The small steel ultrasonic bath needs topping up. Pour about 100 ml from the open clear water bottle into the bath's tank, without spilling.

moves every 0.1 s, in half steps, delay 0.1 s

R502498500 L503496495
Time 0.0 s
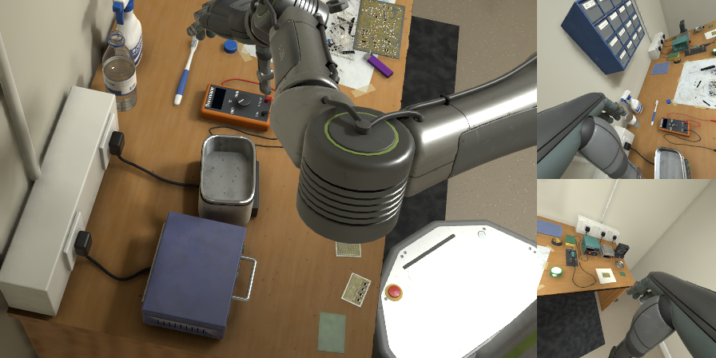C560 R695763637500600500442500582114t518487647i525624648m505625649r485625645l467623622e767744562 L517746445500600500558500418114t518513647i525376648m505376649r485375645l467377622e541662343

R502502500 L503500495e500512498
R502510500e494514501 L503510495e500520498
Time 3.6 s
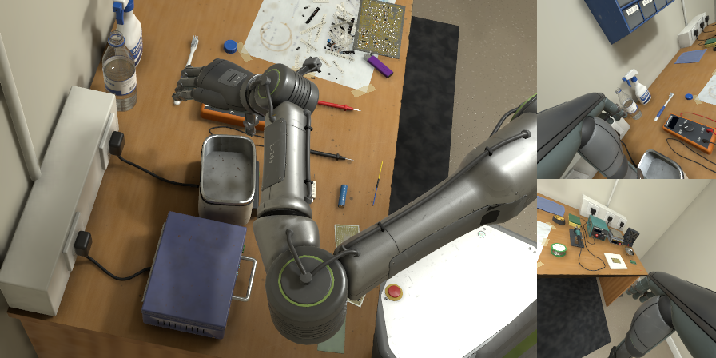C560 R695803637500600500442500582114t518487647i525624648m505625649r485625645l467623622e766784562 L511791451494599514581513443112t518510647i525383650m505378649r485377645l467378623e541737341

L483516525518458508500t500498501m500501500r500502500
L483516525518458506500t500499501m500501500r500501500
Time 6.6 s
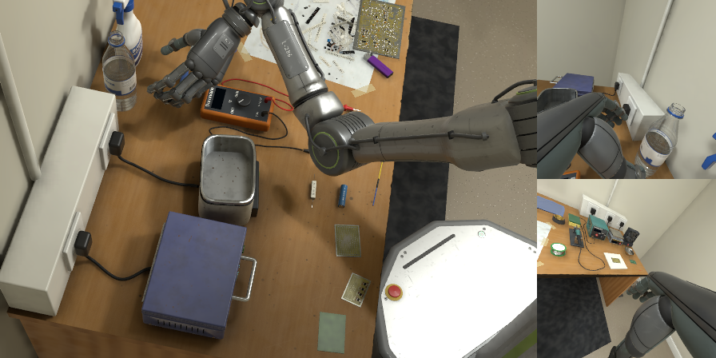C560 R695803637500600500442500582114t518487647i525624648m505625649r485625645l467623622e767784562 L481816489425566505510504599088t518497648i525391649m505391649r485390644l467389628e570803443

L487512515507486502500i500501500
L494506508504492501500
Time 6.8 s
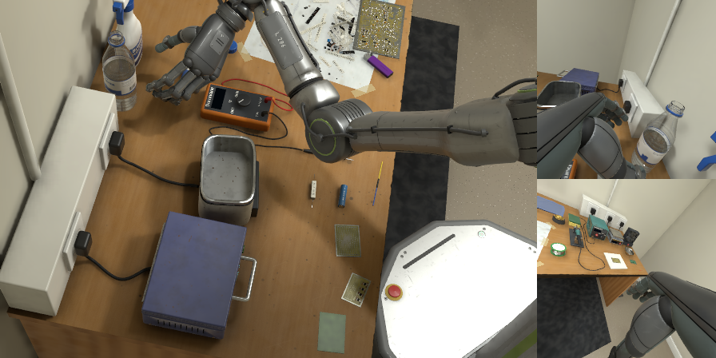C560 R695803637500600500442500582114t518487647i525624648m505625649r485625645l467623622e767784562 L480817491425566502503501600086t518497648i525392649m505392649r486392644l467391629e568800447

hold
hold
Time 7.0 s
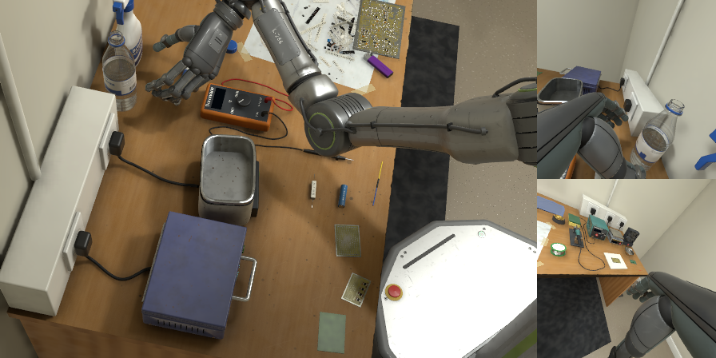C560 R695803637500600500442500582114t518487647i525624648m505625649r485625645l467623622e767784562 L479818491424565501501500600087t518497648i525392649m505392649r486392644l467391629e567798450

hold
hold
hold
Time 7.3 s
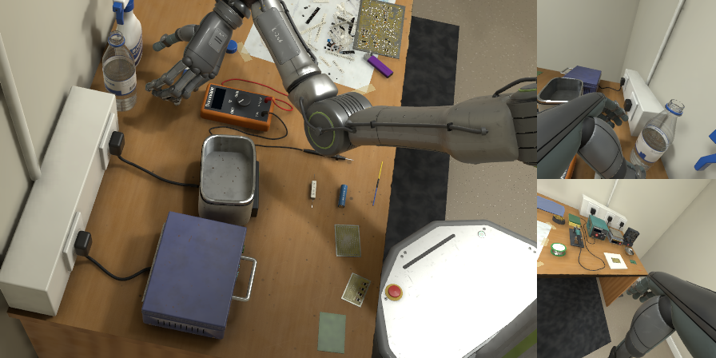C560 R695803637500600500442500582114t518487647i525624648m505625649r485625645l467623622e767784562 L479818491424565501501500600087t518497648i525392649m505392649r486392644l467391629e567798450

hold
L501498496
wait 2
L499498496
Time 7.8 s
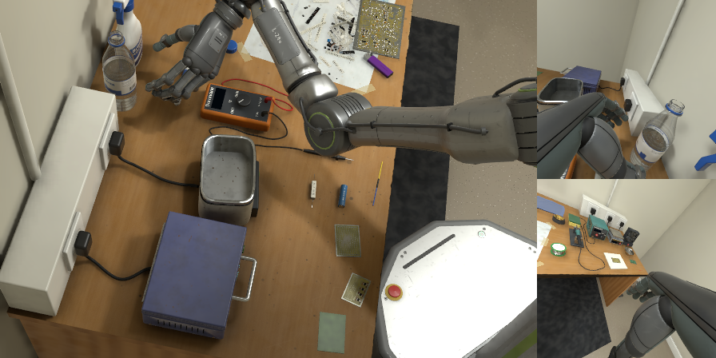C560 R695803637500600500442500582114t518487647i525624648m505625649r485625645l467623622e767784562 L479818491424565501501500600087t518497648i525392649m505392649r486392644l467391629e567798450

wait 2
L491504496
L479510497
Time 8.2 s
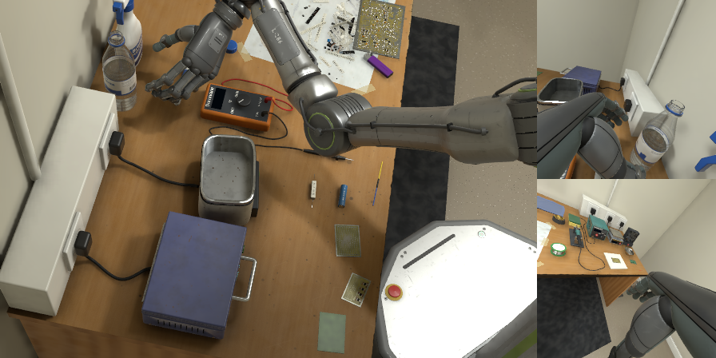C560 R695803637500600500442500582114t518487647i525624648m505625649r485625645l467623622e767784562 L479818491424565501501500600087t518497648i525392649m505392649r486392644l467391629e567798449

L462518497
L448526496t500499500l500499500
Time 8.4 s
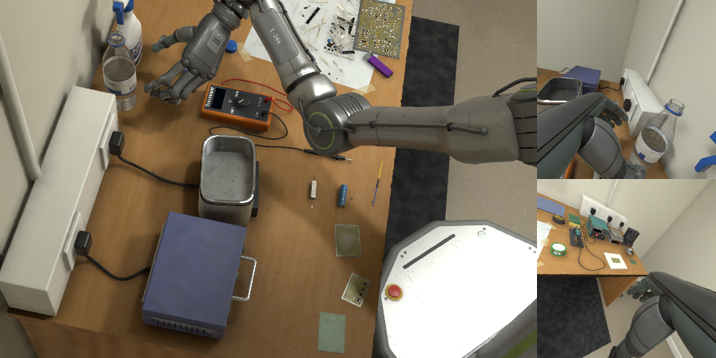C560 R695803637500600500442500582114t518487647i525624648m505625649r485625645l467623622e767784562 L478819491424565501501500600087t518497648i525392649m505392649r486392644l467391629e566797450

L441530494
L439530496i500501500
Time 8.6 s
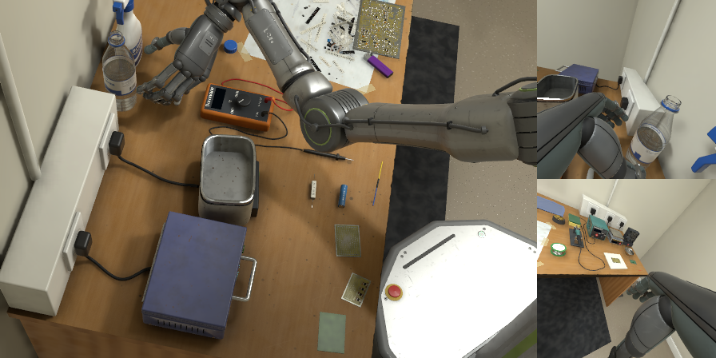C560 R695803637500600500442500582114t518487647i525624648m505625649r485625645l467623622e767784562 L473821491424565501501500600086t518496648i525392649m505392649r486392644l467391629e564795450

L445530495
L450524496m500501500r500501500
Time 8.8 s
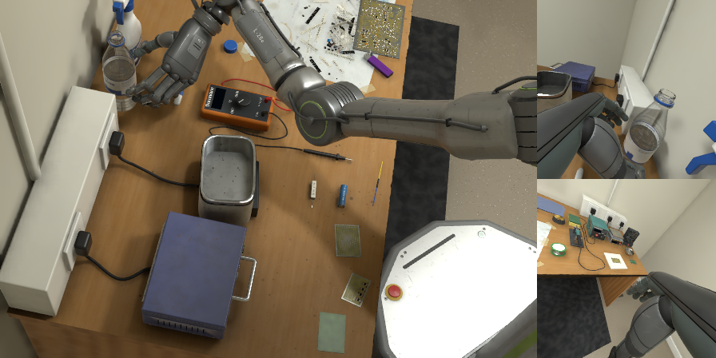C560 R695803637500600500442500582114t518487647i525624648m505625649r485625645l467623622e767784562 L468824491424565501501500600086t518496648i525392649m505392649r486392644l467391629e562791452

L458520498
L469516499
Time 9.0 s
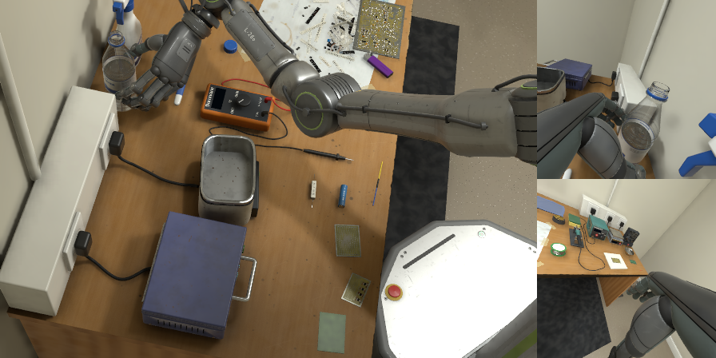C560 R695803637500600500442500582114t518487647i525624648m505625649r485625645l467623622e767784562 L463827491424565500501500600085t518496648i525393649m505393649r486392644l467391629e559788454

L481508498
hold
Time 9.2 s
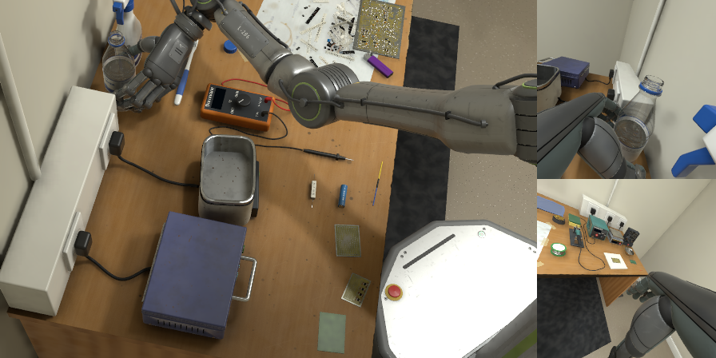C560 R695803637500600500442500582114t518487647i525624648m505625649r485625645l467623622e767784562 L459828491424565501501500600085t518496648i525393649m505393649r486392644l467391629e557784457

hold
Lt500497500i500502500m500502500r500502500l500505501
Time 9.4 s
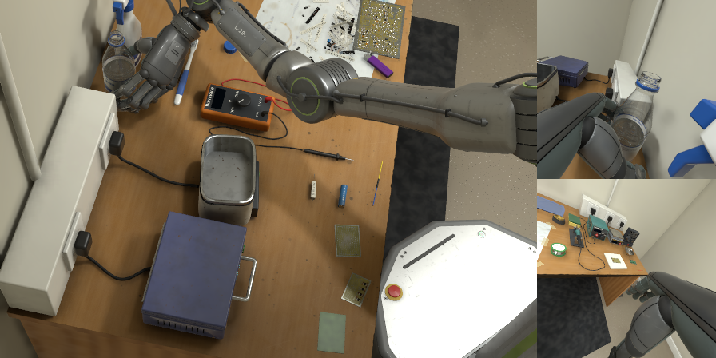C560 R695803637500600500442500582114t518487647i525624648m505625649r485625645l467623622e767784562 L458829491424565501501500600085t518496648i525393649m505393649r486392644l467391629e557783457

Lt500494500i500505500m500505500r500505500l500508501
Lt500494500i500505500r500506500l500507501
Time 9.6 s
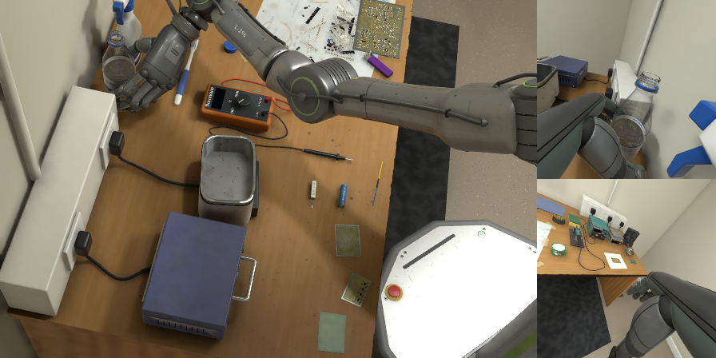C560 R695803637500600500442500582114t518487647i525624648m505625649r485625645l467623622e767784562 L458829491424565501501500600084t518495648i525393649m505394649r486393644l467392629e557783457

Lt500495500i500505500m500505500r500505500l500505500
Lt500495500i500505500m500505500r500505500l500505500
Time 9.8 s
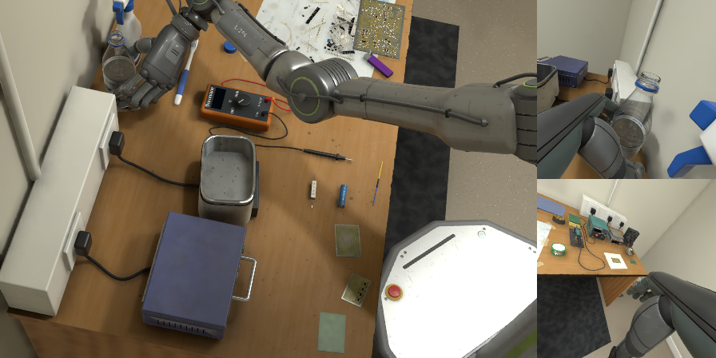C560 R695803637500600500442500582114t518487647i525624648m505625649r485625645l467623622e767784562 L458829491424565501501500600076t518491648i525397649m505397649r486397644l467398630e557783457

Lt500495500i500505500m500505500r500505500l500504500
Lt500495500i500505500m500505500r500505500l500505500
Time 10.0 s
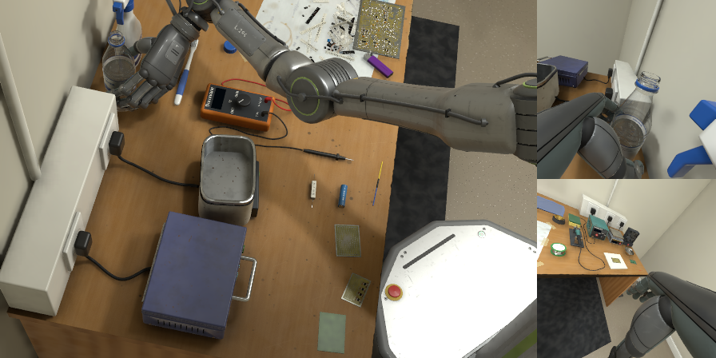C560 R695803637500600500442500582114t518487647i525624648m505625649r485625645l467623622e767784562 L458829491424565501501500600070t518488648i525400649m505400649r486400644l467401630e557783457

Lt500496500i500505500m500505500r500505500l500505500
Lt500496500i500505500m500505500r499505500l500505500
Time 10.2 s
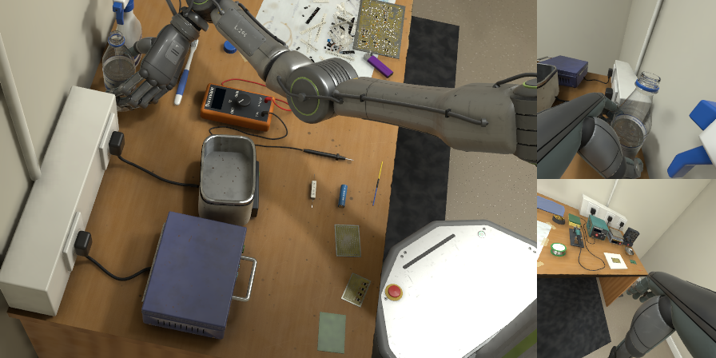C560 R695803637500600500442500582114t518487647i525624648m505625649r485625645l467623622e767784562 L458829491424565501501500600064t518485648i525403649m505403649r486403644l467404630e557783457

Lt500496500i500505500m500505500r499505500l500505500
Lt500496500i500505500m499500500r500505500l500505500
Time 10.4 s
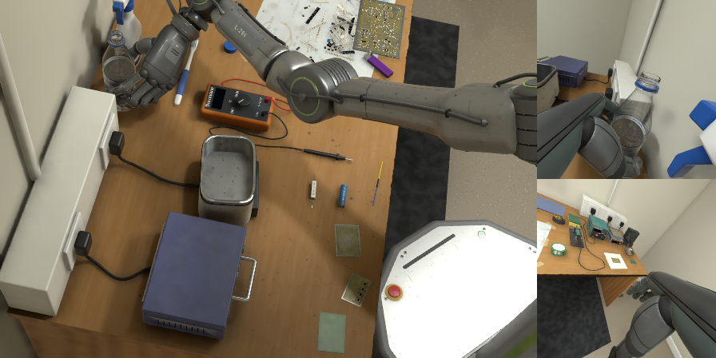C560 R695803637500600500442500582114t518487647i525624648m505625649r485625645l467623622e767784562 L458829491424565501501500600059t518483648i525407649m505406649r485406644l467408630e557783457

Lt500501500i500505500r500505500l500505500
Li500505500m500499500r501500500l500505500
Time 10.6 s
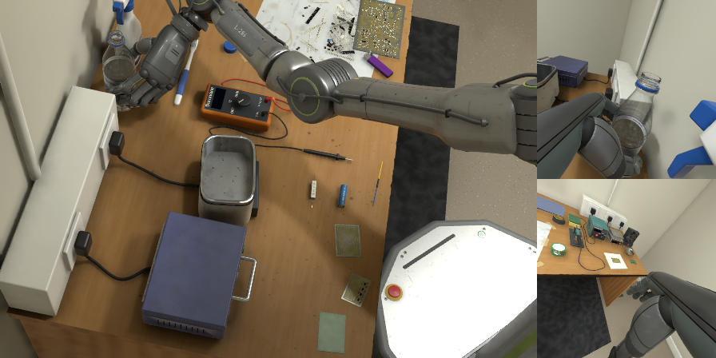C560 R695803637500600500442500582114t518487647i525624648m505625649r485625645l467623622e767784562 L458829491424565501501500600056t518482648i525410649m505407649r485409644l467411630e557783457

Lt500495500i500501500m500502500r501500500l500499500
Lt500485498i500504499m500504499r500501500
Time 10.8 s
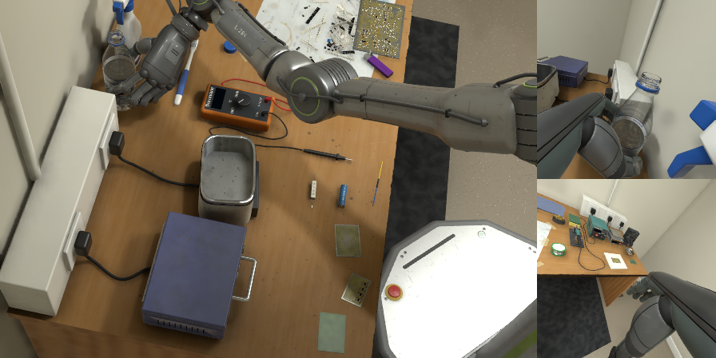C560 R695803637500600500442500582114t518487647i525624648m505625649r485625645l467623622e767784562 L458829491424565501501500600057t518484648i525412649m504406649r485410645l467414630e557783457

Lt501477496i500508498m500506498r500502500
Lt501478496i500510498m500506499r500503500
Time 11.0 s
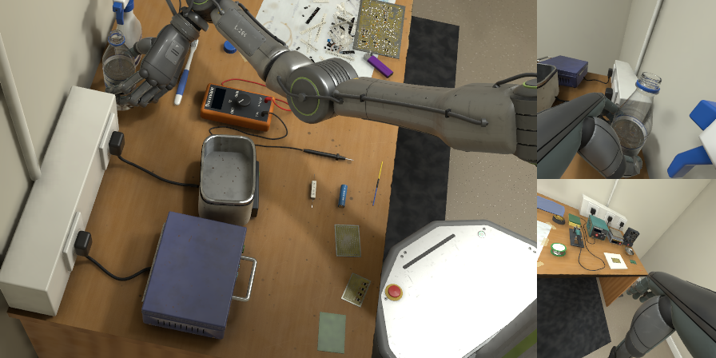C560 R695803637500600500442500582114t518487647i525624648m505625649r485625645l467623622e767784562 L458829491424565501501500600054t518481648i525411649m504407649r486410645l467412630e557783457

L501492496t501478496i500512498m500508499l500501500
L503484495r500504499
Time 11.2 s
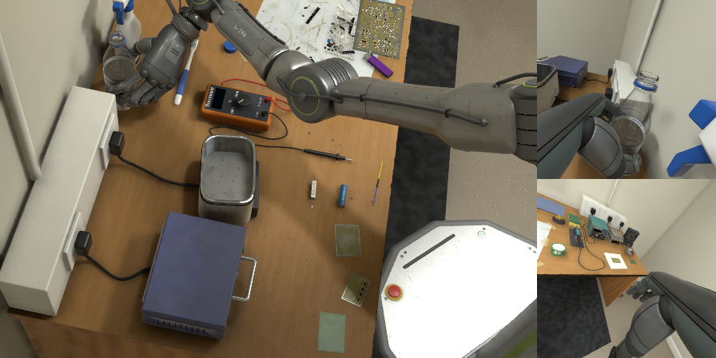C560 R695803637500600500442500582114t518487647i525624648m505625649r485625645l467623622e767784562 L458829491424565501501500600051t519479647i525412649m504408649r485410645l467412630e557783457

L503474495t500480497
L505464497r500504499
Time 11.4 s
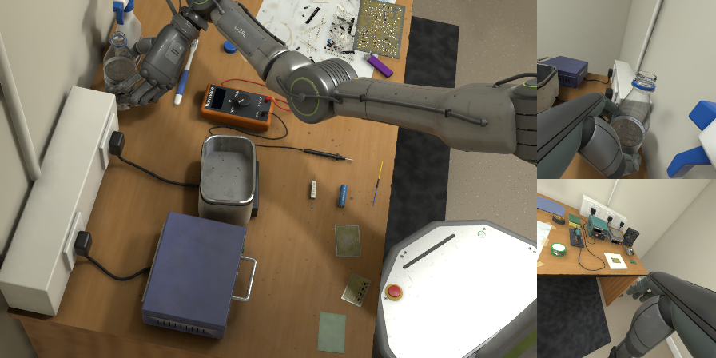C560 R695803637500600500442500582114t518487647i525624648m505625649r485625645l467623622e767784562 L458829491425566501501500600049t518478647i525413649m504409649r485410645l467412630e557783457

L509462496
L512462497
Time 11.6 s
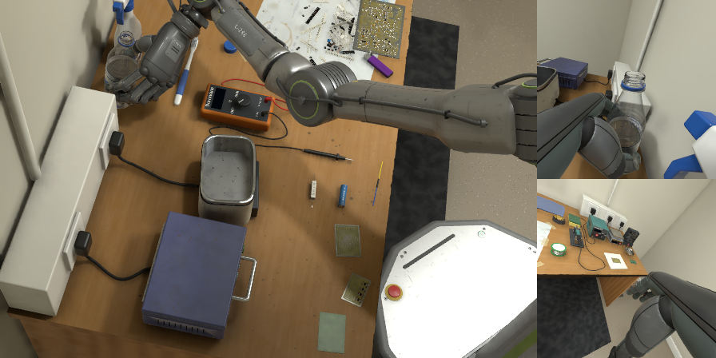C560 R695803637500600500442500582114t518487647i525624648m505625649r485625645l467623622e767784562 L459826491424566501501500600048t518477648i526414649m504409649r485411644l467413630e557784456

L513470495
L511478495
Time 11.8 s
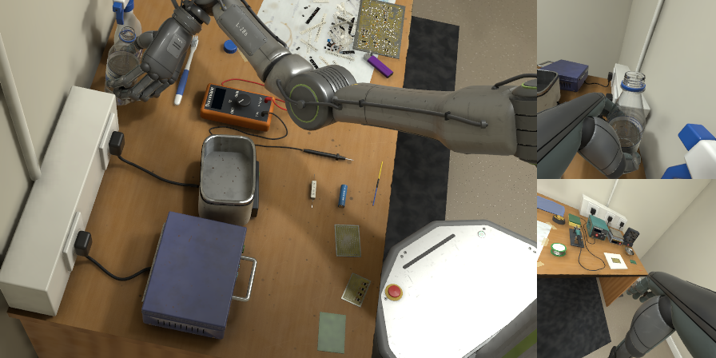C560 R695803637500600500442500582114t518487647i525624648m505625649r485625645l467623622e767783562 L459823491425566501501500600047t518477648i526414649m504409649r485411644l467413630e557785454

L507488496
hold
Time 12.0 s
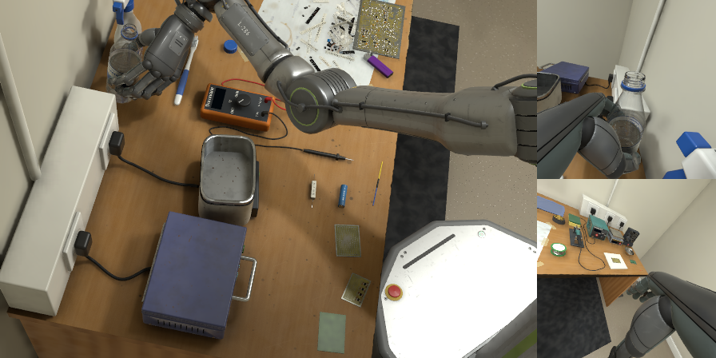C560 R695803637500600500442500582114t518487647i525624648m505625649r485625645l467623622e767783562 L460821490424566501501500600047t518477648i526414649m504409649r485411644l467413630e557786453

hold
hold
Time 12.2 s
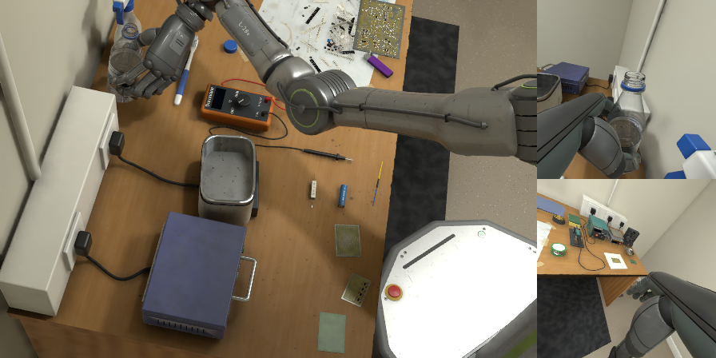C560 R695803637500600500442500582114t518487647i525624648m505625649r485625645l467623622e767783562 L461821490424566501501500600047t518477648i526414649m504409649r485411644l467413630e557786453

hold
hold
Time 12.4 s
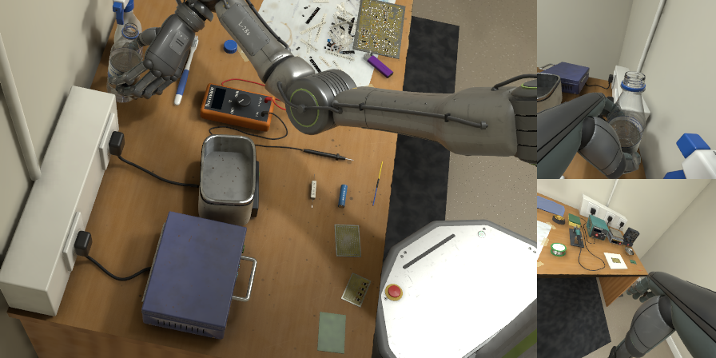C560 R695803637500600500442500582114t518487647i525624648m505625649r485625645l467623622e767783562 L461821490424565501501500600047t518477648i526414649m504409649r485411644l467413630e557786453

L503494497
hold
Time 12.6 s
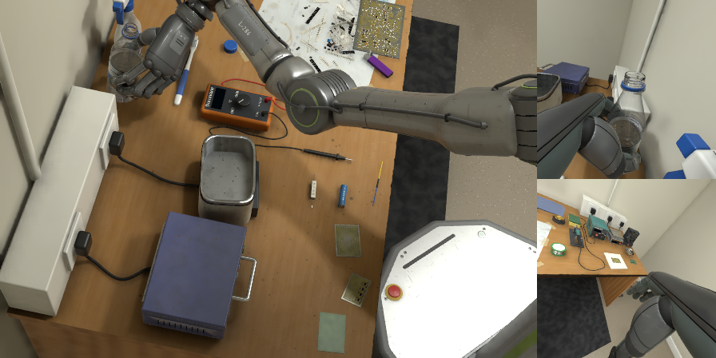C560 R695803637500600500442500582114t518487647i525624648m505625649r485625645l467623622e767783562 L461821490424565501501500600047t518477648i526414649m504409649r485411644l467413630e557786453

hold
L501496498
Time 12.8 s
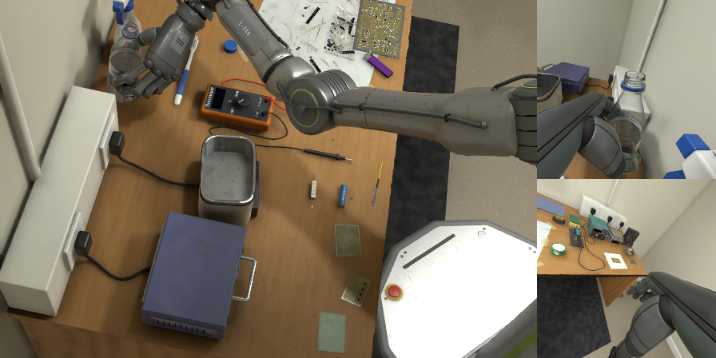C560 R695803637500600500442500582114t518487647i525624648m505625649r485625645l467623622e767783562 L461820490424565501501500600047t518477648i526414649m504409649r485411644l467413630e557786453

hold
hold
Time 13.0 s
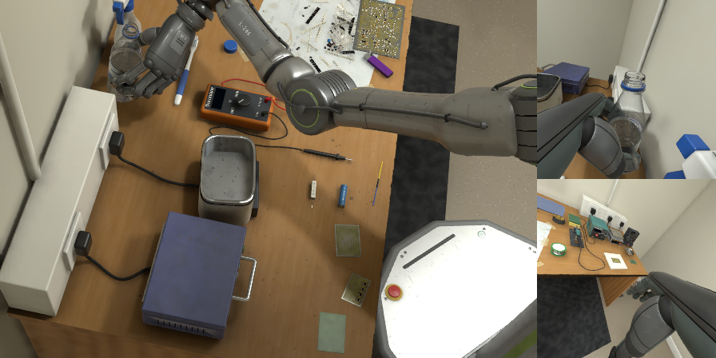C560 R695803637500600500442500582114t518487647i525624648m505625649r485625645l467623622e767783562 L461820490424565501501500600047t518477648i526414649m504409649r485411644l467413630e557786453

L511490495498504499500
L523482494498508499500
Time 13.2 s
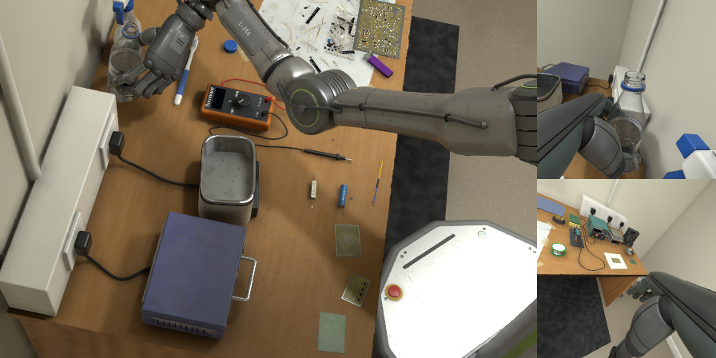C560 R695803637500600500442500582114t518487647i525624648m505625649r485625645l467623622e767784562 L461820490424565501501500600047t518477648i526414649m504409649r485411644l467413630e557786453

L538472489493512498500
L547466482489516497500
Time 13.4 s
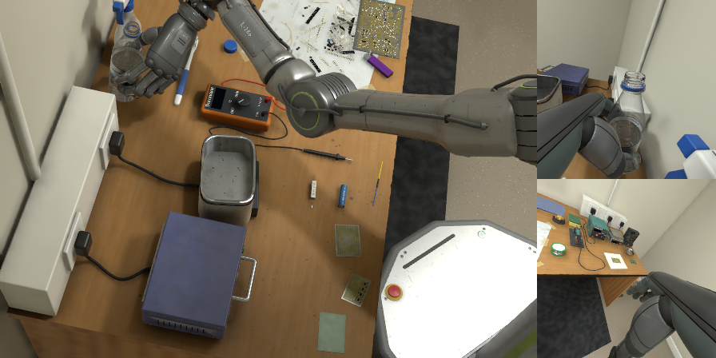C560 R695803637500600500442500582114t518487647i525624648m505625649r485625645l467623622e767784562 L462819490425566502503501600047t518477648i526414649m504409649r485411644l467413630e558788452

L555460474482522494500
L558456467477526491500
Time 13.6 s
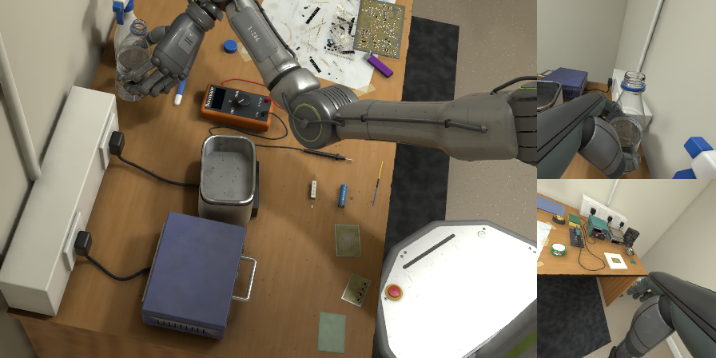C560 R695803637500600500442500582114t518487647i525624648m505625649r485625645l467623622e767783562 L466817489426567503508503600047t518477648i526414649m504409649r485411644l467413630e560793448

L560452459471528491500
L558450451467528492500
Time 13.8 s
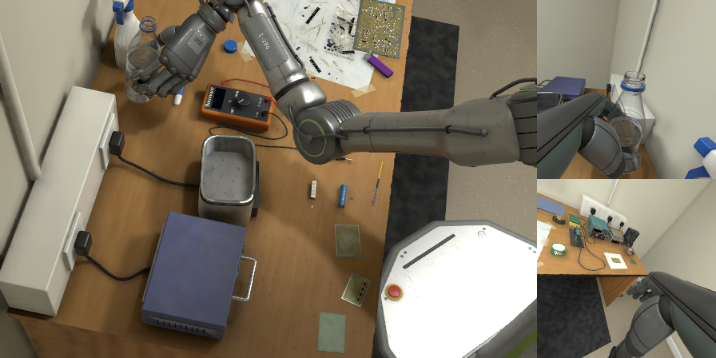C560 R695803637500600500442500582114t518487647i525624648m505625649r485625645l467623622e767783562 L471813487428569505516509598047t518477648i526414649m504409649r485411644l467413630e563798443

L556454443465528492500
L552456436463526491500
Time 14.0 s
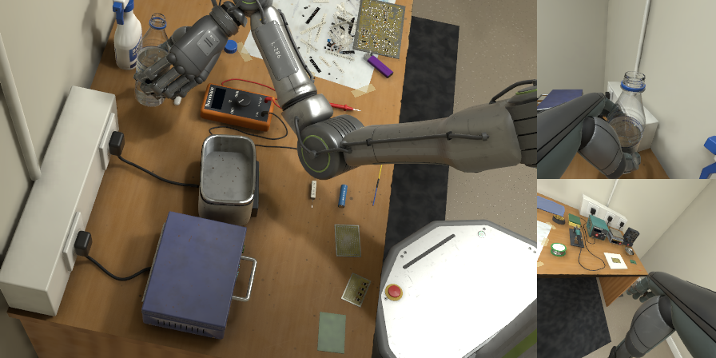C560 R695803637500600500442500582114t518487647i525624648m505625649r485625645l467623622e767783562 L477809483430572504525518595047t518477648i526414649m504409649r485411644l467413630e565802438

L549458429461526491500
L545460421461524491500
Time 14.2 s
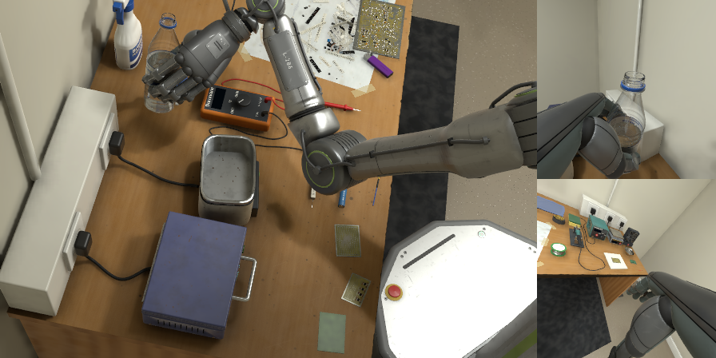C560 R695803637500600500442500582114t518487647i525624648m505625649r485625645l467623622e767784562 L482806478433574503533527590047t518477648i526414649m504409649r485411644l467413630e567806432

L541466416461522491500
L538470411461522491500
